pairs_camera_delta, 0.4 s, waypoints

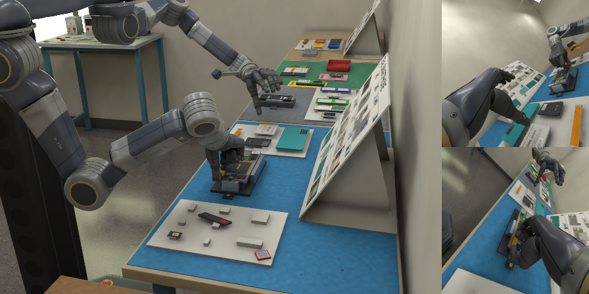R 4 66 1073, 11 88 46, 30 -47 83, 11, tips 17 28 107, 18 63 108, 7 45 64, -10 42 58, -21 40 53. L 123 -133 1308, 24 88 -42, -16 46 87, 96, tips 15 12 123, 21 -106 124, 4 -106 125, -13 -107 122, -28 -104 102. Base. Camera 528, -4 -91 -40

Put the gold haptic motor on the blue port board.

R: position x=-3 y=+1 z=-1 rotation rx=-1.1 ry=-0.7 rz=+1.7 grip=-11 thumb thumb_x=+0 thumb_y=+3 thumb_z=-2 index index_x=+0 index_y=-5 index_z=-2 middle middle_x=+0 middle_y=+0 middle_z=+0 ring ring_x=+0 ring_y=+0 ring_z=+0 little little_x=+0 little_y=+0 little_z=+0 | L: position x=+0 y=+0 z=+0 | base forward=+0 left=+0 turn_left=+0.0
